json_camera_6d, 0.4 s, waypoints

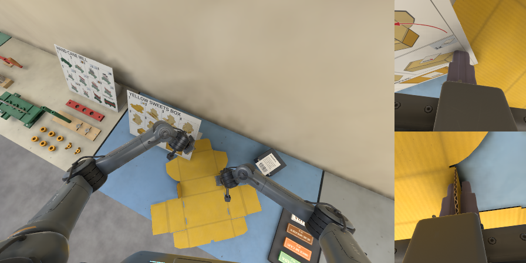R 138 272 885, -2 32 95, 98 -17 8, 6. L -40 72 837, 16 16 97, 55 80 -22, 0. Base. Camera 943, 0 -36 -93
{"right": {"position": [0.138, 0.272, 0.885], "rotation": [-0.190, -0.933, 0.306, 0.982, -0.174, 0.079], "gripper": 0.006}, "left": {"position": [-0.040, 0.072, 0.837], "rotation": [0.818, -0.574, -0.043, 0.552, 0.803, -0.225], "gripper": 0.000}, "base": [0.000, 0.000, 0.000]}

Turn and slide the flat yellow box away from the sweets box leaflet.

{"right": {"position": [0.140, 0.268, 0.885], "rotation": [-0.183, -0.939, 0.292, 0.983, -0.172, 0.065], "gripper": 0.026}, "left": {"position": [-0.057, 0.110, 0.820], "rotation": [0.799, -0.601, -0.028, 0.581, 0.782, -0.226], "gripper": 0.036}, "base": [0.000, 0.000, 0.000]}
